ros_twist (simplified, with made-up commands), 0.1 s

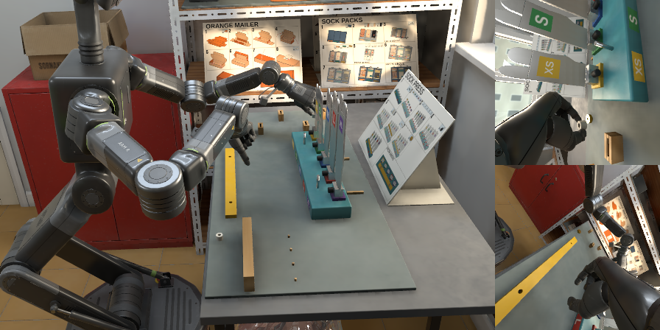R 418 -129 145, 32 4 -95, -11 99 1, 14, tips 15 27 124, 15 67 125, 6 43 74, -10 40 66, -21 39 59. L 703 266 92, 49 34 -80, -66 75 -8, 5, tips 15 -32 124, 16 -61 125, 7 -44 66, -10 -41 60, -21 -40 54. Base. Camera 331 -1367 807, 7 87 -48, 99 -10 -4

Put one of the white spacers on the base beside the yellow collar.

right_twist: {linear: {x: 0.000, y: 0.000, z: 0.000}, angular: {x: 0.00, y: 0.00, z: 0.00}}
right_gripper: {position: 0.013}
right_thumb: {thumb_x: 0.000, thumb_y: 0.000, thumb_z: 0.000}
right_index: {index_x: 0.000, index_y: 0.000, index_z: 0.000}
right_middle: {middle_x: 0.000, middle_y: 0.000, middle_z: 0.000}
right_ring: {ring_x: 0.000, ring_y: 0.000, ring_z: 0.000}
right_little: {little_x: 0.000, little_y: 0.000, little_z: 0.000}
left_twist: {linear: {x: -0.156, y: -0.187, z: 0.104}, angular: {x: -0.13, y: 0.10, z: 0.02}}
left_gripper: {position: 0.000}
left_thumb: {thumb_x: 0.000, thumb_y: -0.020, thumb_z: 0.000}
left_index: {index_x: 0.001, index_y: 0.010, index_z: 0.001}
left_middle: {middle_x: 0.001, middle_y: -0.001, middle_z: -0.014}
left_ring: {ring_x: -0.010, ring_y: -0.002, ring_z: -0.012}
left_little: {little_x: -0.004, little_y: -0.010, little_z: -0.009}
cmd_vel: {linear: {x: 0.000, y: 0.000}, angular: {z: 0.00}}
